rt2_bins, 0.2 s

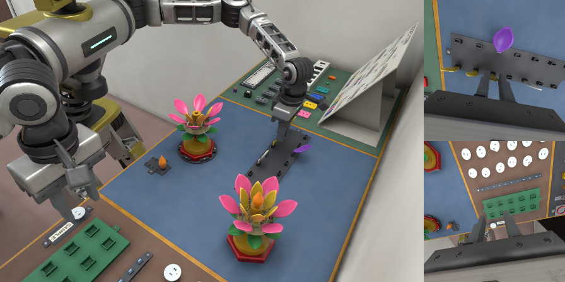R 300 -330 237, 0 0 -100, -21 -98 0, 38. L 542 185 64, -2 0 -100, -21 -98 0, 20. Base. Camera 607 -522 633, -28 69 -66, 92 39 1

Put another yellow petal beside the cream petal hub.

0 128 128 128 128 128 128 166 128 128 146 128 128 130 214 128 128 128
